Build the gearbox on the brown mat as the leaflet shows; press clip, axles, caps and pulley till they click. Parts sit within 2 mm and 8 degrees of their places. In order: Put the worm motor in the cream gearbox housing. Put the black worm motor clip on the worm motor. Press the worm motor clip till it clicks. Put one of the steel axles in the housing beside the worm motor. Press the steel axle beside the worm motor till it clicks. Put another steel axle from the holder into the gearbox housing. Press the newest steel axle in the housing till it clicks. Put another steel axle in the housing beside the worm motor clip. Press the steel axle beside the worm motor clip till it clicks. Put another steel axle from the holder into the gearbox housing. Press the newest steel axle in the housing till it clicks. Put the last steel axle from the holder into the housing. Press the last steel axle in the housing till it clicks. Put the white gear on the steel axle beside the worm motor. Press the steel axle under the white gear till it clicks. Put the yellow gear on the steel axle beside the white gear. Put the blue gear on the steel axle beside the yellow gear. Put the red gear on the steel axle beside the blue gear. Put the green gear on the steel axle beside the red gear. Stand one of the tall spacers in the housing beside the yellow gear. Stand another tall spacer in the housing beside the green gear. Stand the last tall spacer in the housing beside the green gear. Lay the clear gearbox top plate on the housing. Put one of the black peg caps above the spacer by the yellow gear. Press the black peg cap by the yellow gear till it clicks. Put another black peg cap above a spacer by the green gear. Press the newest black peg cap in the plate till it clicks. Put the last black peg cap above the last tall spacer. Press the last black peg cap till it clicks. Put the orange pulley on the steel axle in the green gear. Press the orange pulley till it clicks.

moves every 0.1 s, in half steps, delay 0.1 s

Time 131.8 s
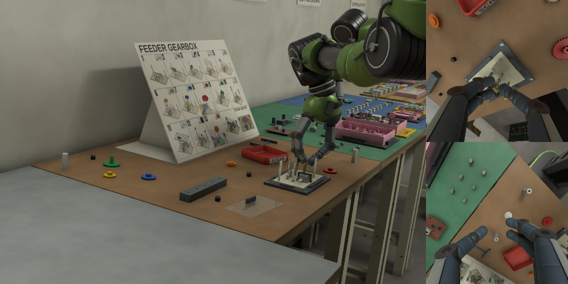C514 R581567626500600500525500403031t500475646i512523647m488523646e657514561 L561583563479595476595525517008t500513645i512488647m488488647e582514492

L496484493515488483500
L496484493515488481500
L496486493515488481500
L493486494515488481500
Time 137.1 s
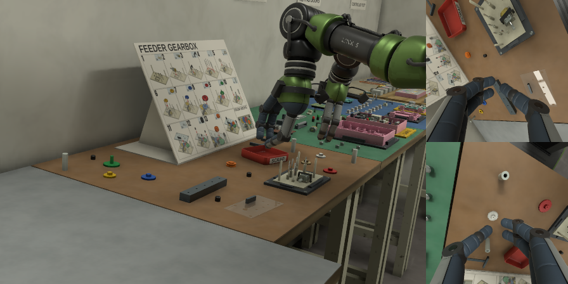C514 R580581616486598490494489401015t500483646i512515646m488516646e661513560 L534567533471590533520539410008t500513646i512488646m488488647e597514461

L467494461449570508500
L461496457447568499500
L456496452446564486500
L450496446445558474500
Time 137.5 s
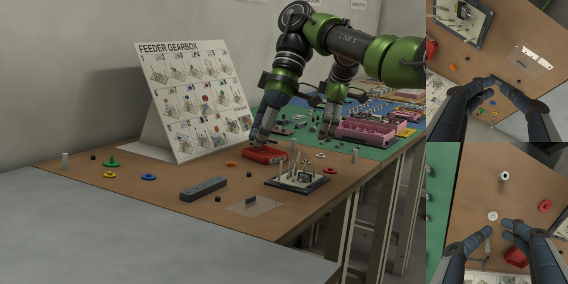C514 R580581616486598490494489401015t500483646i512515646m488516646e661513560 L529566527477595519484516403008t500513646i512488646m488488647e595515464

L449496442453560472500
L451496440468568478500
L455498441485578486500
L457500442498584491500
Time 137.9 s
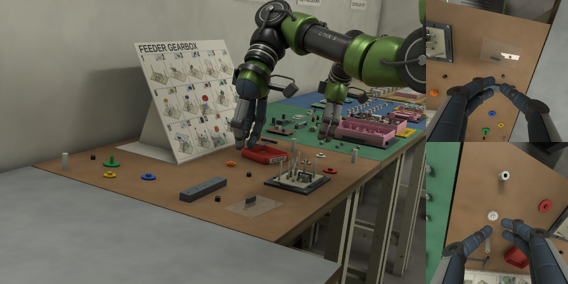C514 R580581616486598490494489401015t500483646i512515646m488516646e661513560 L520566518494600498451495413008t500513646i512488646m488488647e591515471

L460502445503584495500
L463502450505580497500
L467504457502570499500
L473504467502556499500
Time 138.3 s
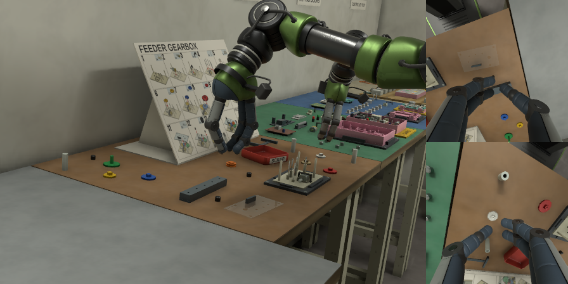C514 R580581615485598490494489401015t500483646i512515646m488516646e661513560 L513566508499600499416498446008t500513646i512488646m488488647e598515467

L482504475502542500500
L487504484502528500500
L495504488500518500500
hold
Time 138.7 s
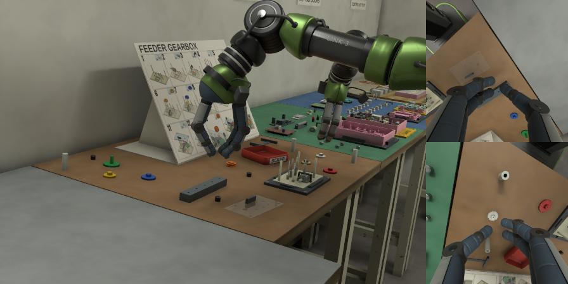C514 R580581616486598490494489401015t500483646i512515646m488516646e661513560 L509567504500600500404500471008t500513646i512488646m488488647e602514467

hold
hold
hold
R498510501
R494524500
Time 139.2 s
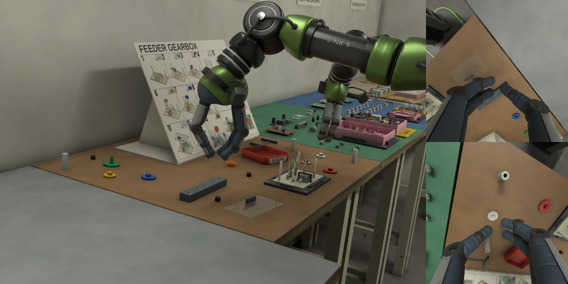C514 R580581616486598490494489401015t500483646i512515646m488516646e661513560 L509567503500600500403500475008t500513646i512488646m488488647e602514467

R491534502
R491540502
R496538501
R498536500
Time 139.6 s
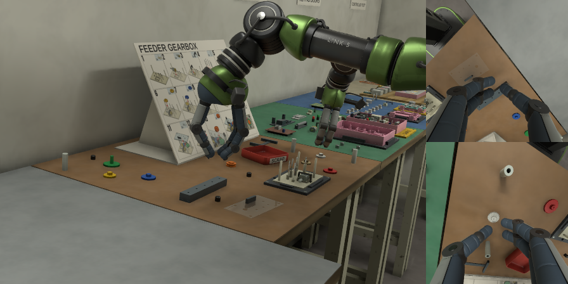C514 R579585616486598490494489401015t500483646i512515646m488515646e659514561 L509567503500600500403500475008t500513646i512488646m488488647e602514467

R500530498
R502524500
R502516500
R502506500
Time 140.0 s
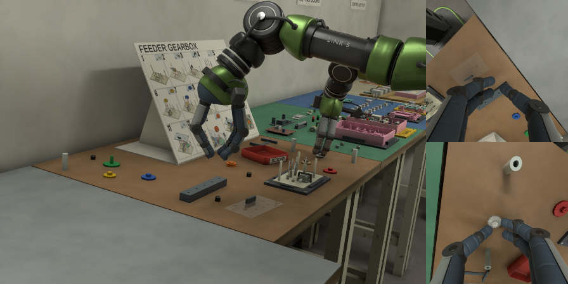C514 R578591616486598490495489401015t500483646i512515646m488515646e658514562 L509567503500600500403500475008t500513646i512488646m488488647e602514467

hold
hold
Rt500506500i500496500m500496500
hold
Ri500496500m500496500
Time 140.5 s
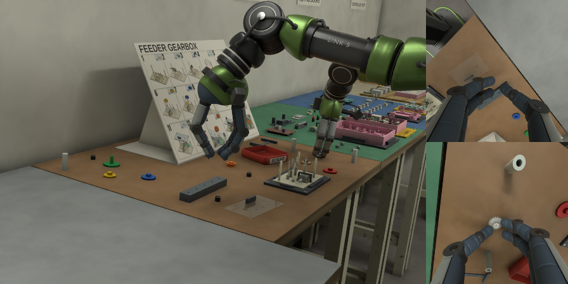C514 R578592616485598490495489401010t500486646i512514646m488514646e657514562 L509567503500600500403500475008t500513646i512488646m488488647e602514467

Rt500506500i500495500m500495500
Rt500506500i500501500
Rm500495500
Rt500501499i500500499m500495500
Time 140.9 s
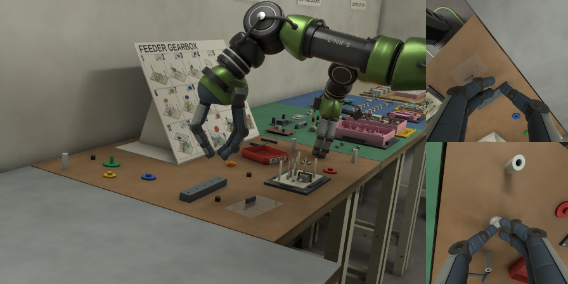C514 R578592616485598490495489401003t500492646i512513647m488509646e657514562 L509567503500600500403500475008t500513646i512488646m488488647e602514467

Rt500503499i500498499m500500499
Rt500505498i500495499m500499499
Rt500507497i500494498m500499499
R502500499t500507497
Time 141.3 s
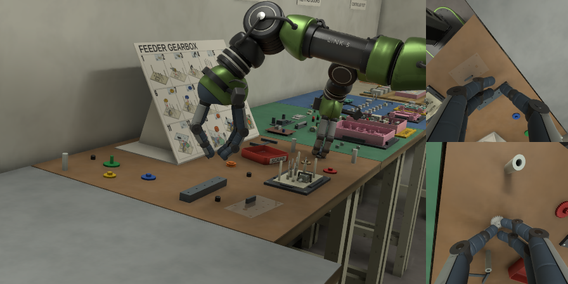C514 R578592616485598490495489401000t500493646i512515647m488507646e657514562 L509567503500600500403500475008t500513646i512488646m488488647e602514467

R502494499i500493498
R502486499
R502474499
R500466498m500498499
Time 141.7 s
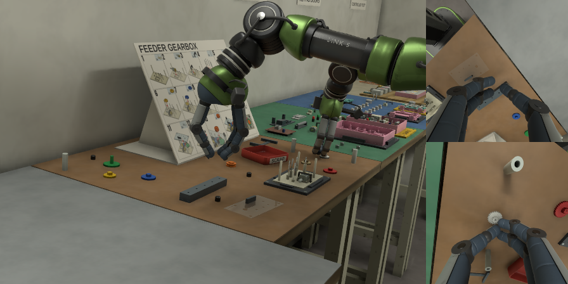C514 R579591616486598490494489401000t500497644i512509646m488506646e658514561 L509567503500600500403500475008t500513646i512488646m488488647e602514467

R500466498t500503499
R500472500
hold
hold
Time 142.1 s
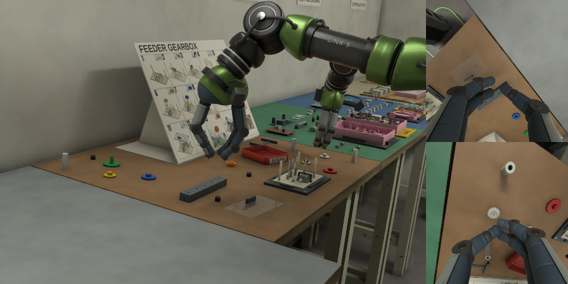C514 R578586616485598490494489401000t500498644i512509645m488506646e659514561 L509567503500600500403500475008t500513646i512488646m488488647e602514467

R502498499
Rt500501500i500501500m500499500
hold
R500496498t500501500
R502486499500502500500t500497500i500501500m500501500
R504476499500504500500t500491501i500504501m500505501
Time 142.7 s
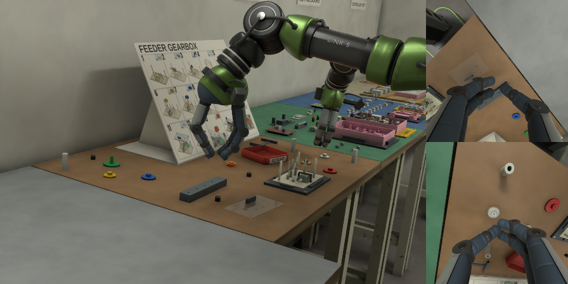C514 R579585616486598490494489401000t500497645i512510645m488507646e659514561 L509567503500600500403500475008t500513646i512488646m488488647e602514467

R509466498500514500500t500488501i500505501m500508501
R515464498500522500500t500489501
R522474495500526500500
R528492495500524500500t500497500
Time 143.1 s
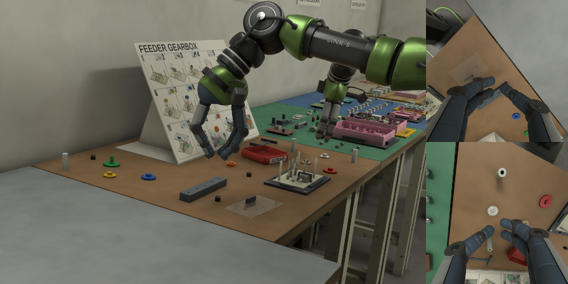C514 R580580616485598491486489402011t500485646i512514646m488514647e660514560 L509567503500600500403500475008t500513646i512488646m488488647e602514467

R524506496500520500500i500501500
R515512498500516500500
hold
hold
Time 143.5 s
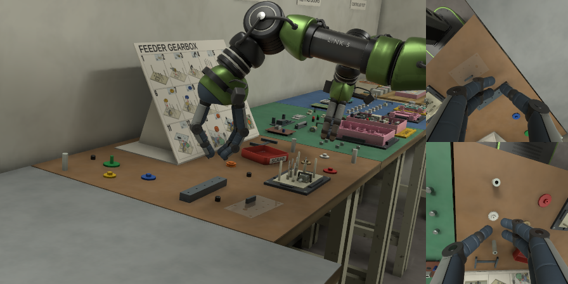C514 R583580615484598493475489404014t500484646i512515646m488515647e662513559 L509567503500600500403500475008t500513646i512488646m488488647e602514467

hold
hold
R498512500
R493524502
R489534503
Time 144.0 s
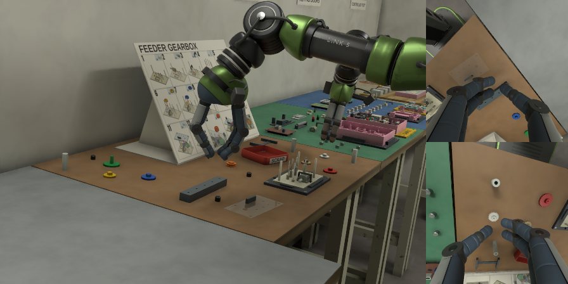C514 R583581615484598493474489404014t500484646i512515646m488515647e662513559 L509567503500600500403500475008t500513646i512488646m488488647e602514467

R488538505
R493538502
R498536501
R500530500
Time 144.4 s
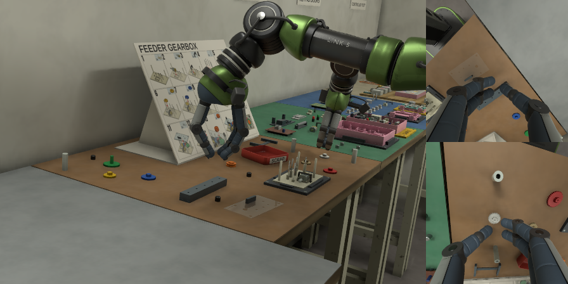C514 R581587616484598493474489404014t500484646i512515646m488515647e659514561 L509567503500600500403500475008t500513646i512488646m488488647e602514467

R500524498
R500514498
hold
R502502499
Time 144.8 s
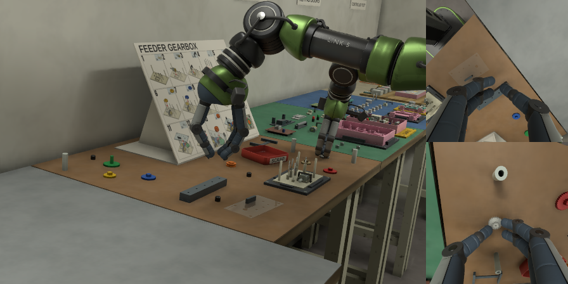C514 R581592616484598493474489404014t500484646i512515646m488515647e658514562 L509567503500600500403500475008t500513646i512488646m488488647e602514467

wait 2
Rt500505500i500495500m500494500
hold
Rt500505500m500494499
Rt500505500m500493499
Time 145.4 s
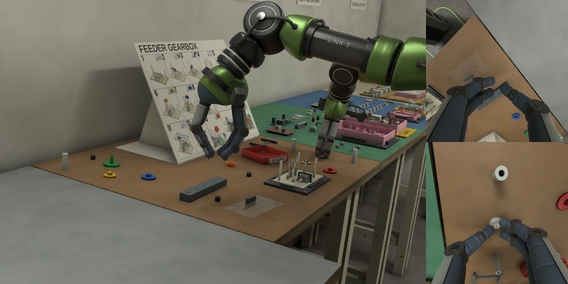C514 R581592616484598493474489404007t500487646i512512647m488510647e658514561 L509567503500600500403500475008t500513646i512488646m488488647e602514467

Rt500505500i500500499
Rt500505500
Rt500502499i500498500m500500499
Rt500504498i500494499m500498499
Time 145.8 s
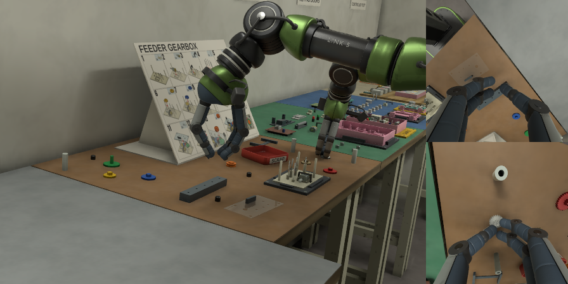C514 R581592616484598493474489404000t500492646i512513647m488505646e658514561 L509567503500600500403500475008t500513646i512488646m488488647e602514467

R502500499
R502494500t500504498i500494498
R502486500
R502474500
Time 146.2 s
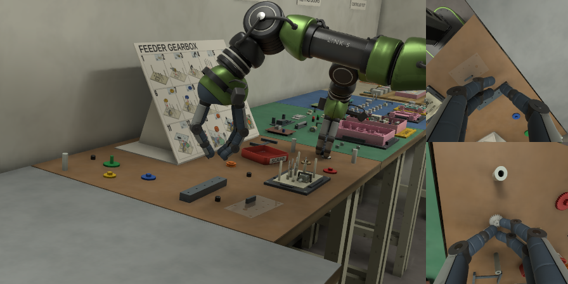C514 R581591616484598493474489404000t500493645i512511647m488504645e658514561 L509567503500600500403500475008t500513646i512488646m488488647e602514467

R502468499t500503499i500497499m500498499
R500466498
R500472498
Ri500499500
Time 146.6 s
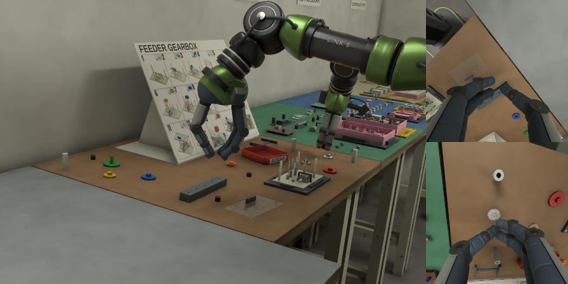C514 R581587616484598493474489404000t500495644i512507645m488504645e659514561 L509567503500600500403500475008t500513646i512488646m488488647e602514467

Ri500499500
hold
Rt500501500i500500501m500499500
Rt500501500
R502496500t500501500m500499500
R502486499500502500500t500498500i500502500m500502500
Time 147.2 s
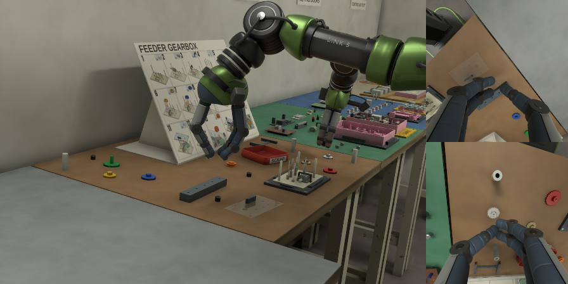C514 R581585616484598493474489404000t500495645i512507646m488504646e659514561 L509567503500600500403500475008t500513646i512488646m488488647e602514467

R504474499500506500500t500493500i500506500m500507500
R509466496500514500500t500490501i500508501m500510501
R514464495500522500500m500509501
R520476493500526500500
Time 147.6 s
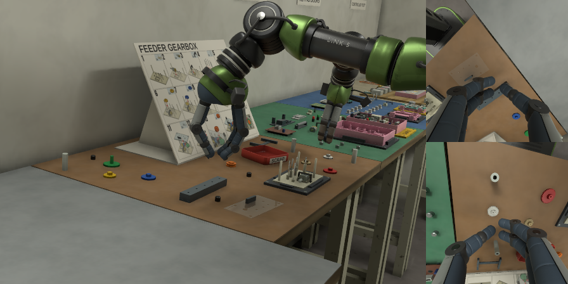C514 R582581616483598494470489405007t500487645i512512646m488511646e660514561 L509567503500600500403500475008t500513646i512488646m488488647e602514467

R525492492500524500500t500498500i500502500
R520506493500520500500
R514510495500514500500
R507508498
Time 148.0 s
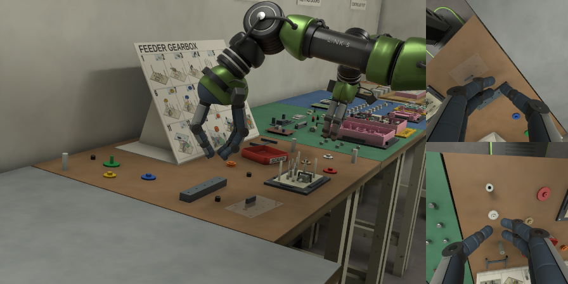C514 R585580615483598496457489410014t500484645i512515647m488515647e662513560 L509567503500600500403500475008t500513646i512488646m488488647e602514467

R502504499500504500500
hold
R500500498
hold
hold
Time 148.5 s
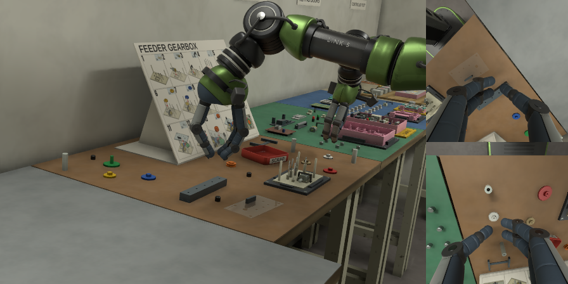C514 R585581615482598497455489412014t500484645i512515647m488515647e662513560 L509567503500600500403500475008t500513646i512488646m488488647e602514467

R498512501
R493522504
R490534506
R490538506
R493538504
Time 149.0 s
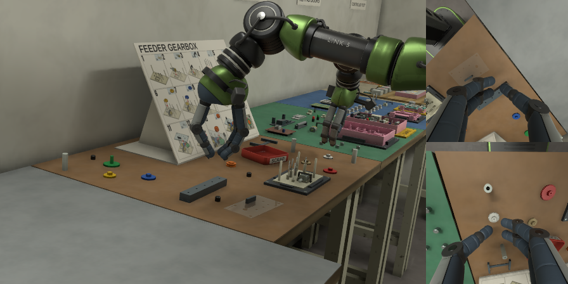C514 R585584615483598497455489412014t500484645i512515647m488515647e661513560 L509567503500600500403500475008t500513646i512488646m488488647e602514467

R498536501
R500530500
R502524499
R500514500
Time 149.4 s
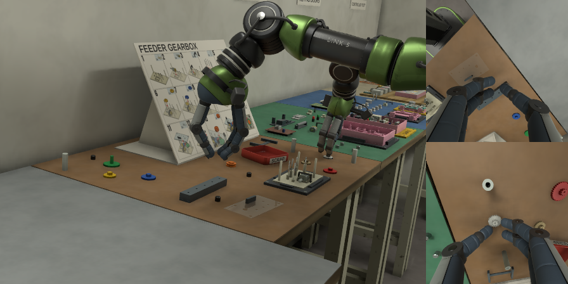C514 R584590616483598496455489412014t500484645i512515647m488515647e659514561 L509567503500600500403500475008t500513646i512488646m488488647e602514467

hold
hold
hold
hold
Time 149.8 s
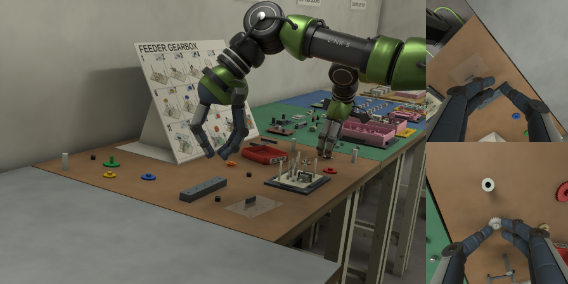C514 R583592616483598497455489412013t500484645i512515647m488515647e658514562 L509567503500600500403500475008t500513646i512488646m488488647e602514467

Rt500504500i500495500m500495500
hold
Rt500504500i500495500m500494500
R502500499t500504500i500494500m500494500
Rt500504501i500494500m500494500
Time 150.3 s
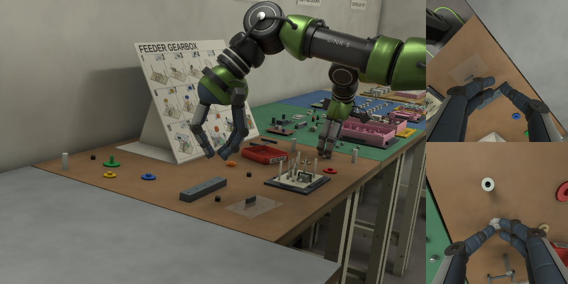C514 R583592616482598497455489412005t500488645i512511647m488510647e658514562 L509567503500600500403500475008t500513646i512488646m488488647e602514467

Rt500502500i500499499
Rt500503499i500496498m500498499
Rt500505497i500494497m500498498
R502500499
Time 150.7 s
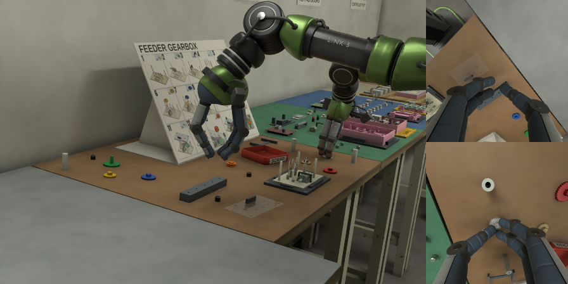C514 R583592616482598497455489412001t500490646i512511647m488505646e658514562 L509567503500600500403500475008t500513646i512488646m488488647e602514467

R502496499
R500488498
R500476500
R500468500
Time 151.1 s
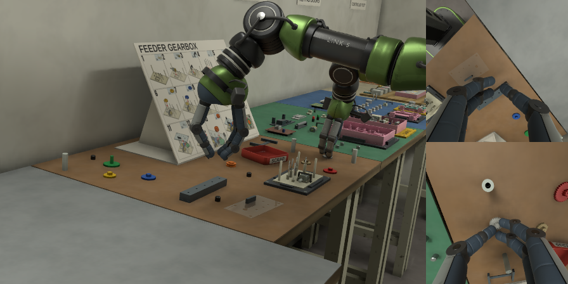C514 R584591616482598497455489412000t500490645i512512648m488504645e659514562 L509567503500600500403500475008t500513646i512488646m488488647e602514467

R502466500
R502470499
R502482499
hold
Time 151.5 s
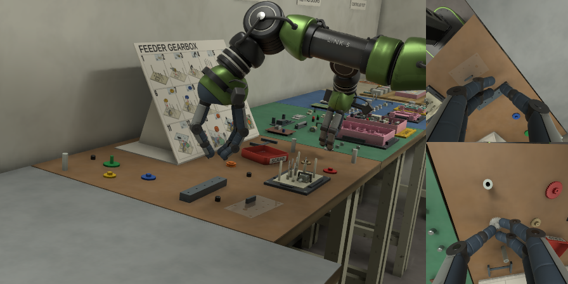C514 R584585616482598497455489412000t500490645i512512648m488504645e659514561 L509567503500600500403500475008t500513646i512488646m488488647e602514467

hold
hold
R497482495500496500500
R493466486500492500500
R486452466500476500500
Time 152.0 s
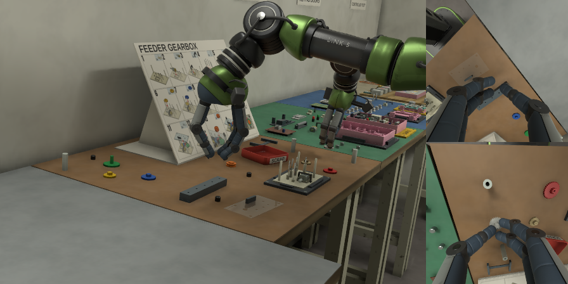C514 R583584616483598496456489411000t500490645i512512648m488504645e660514561 L509567503500600500403500475008t500513646i512488646m488488647e602514467

R475450444498460500500
R463452417498442500500
R451458397498432501500
R443468381498424501500
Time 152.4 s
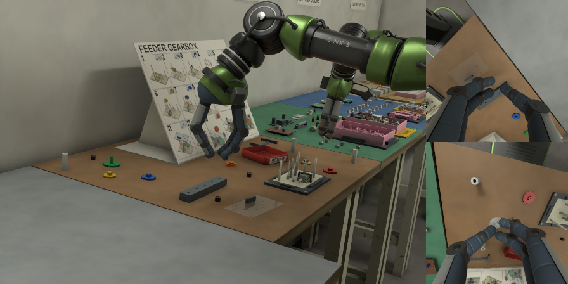C514 R577575603485598491483489402000t500490645i512512648m488504645e664513563 L509567503500600500403500475008t500513646i512488646m488488647e602514467

R441476374496420501500
R437484371496418499500
R438490369496418499500
R436496369496418499500
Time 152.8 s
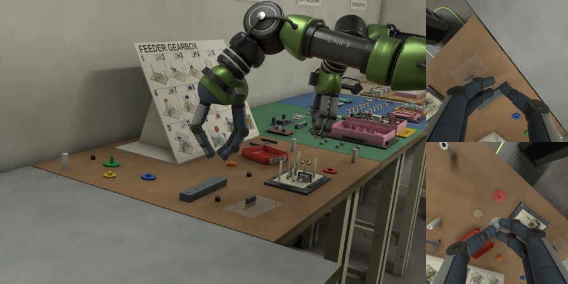C514 R569572585490598485523487403000t500490645i512512648m488504645e664513568 L509567503500600500403500475008t500513646i512488646m488488647e602514467

R436500369496420499500
R437508373496422499500
R441514380496426499500
R451518399496436499500
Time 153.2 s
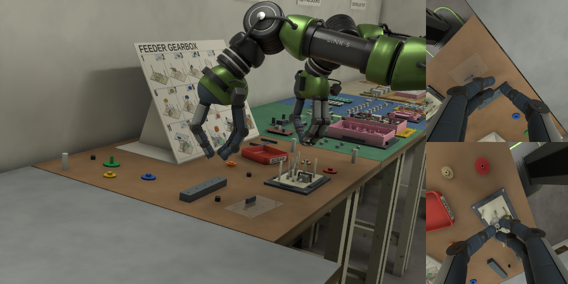C514 R558572563500598482563486424000t500490645i512512648m488504645e656515572 L509567503500600500403500475008t500513646i512488646m488488647e602514467

R462522420496448499500
R474522446498464501500
R485520468498476501500 L502498500
R494512484
